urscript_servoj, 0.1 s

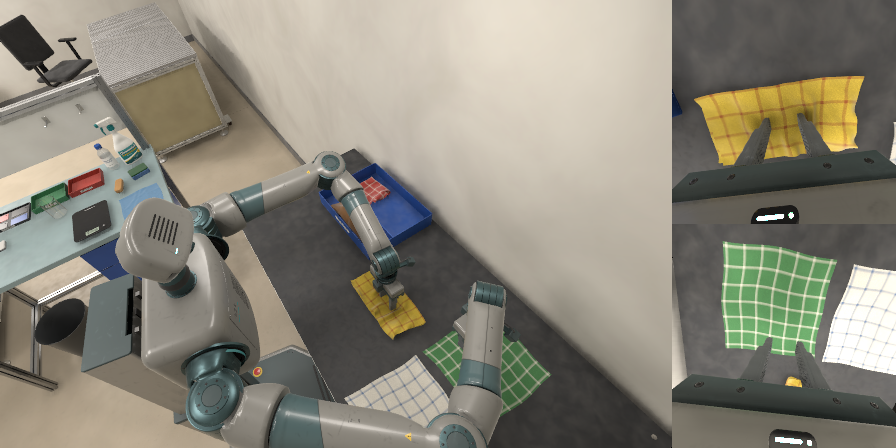R joints 87 36 -95 85 88 -82 -51, 685 -232 120, 0 0 -100, -98 -18 0, 43. L joints 87 16 -113 100 81 -67 95, 547 26 14, 1 0 -100, 15 -99 0, 50. Torso joints 751. Base. Camera 320 -497 1150, 12 63 -77, 93 -35 -13
servoj([1.5218, 0.6240, -1.6658, 1.4801, 1.5377, -1.4362, -0.8892]) # right
rq_move(169) # right
servoj([1.5150, 0.2866, -1.9734, 1.7523, 1.4215, -1.1703, 1.6642]) # left
rq_move(156) # left
set_torso([0.751])
set_base([0.000, 0.000, 0.0000])

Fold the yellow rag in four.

servoj([1.5192, 0.2892, -1.9713, 1.7582, 1.4252, -1.1740, 1.6656]) # left
rq_move(155) # left
set_base([0.000, 0.000, 0.0001])
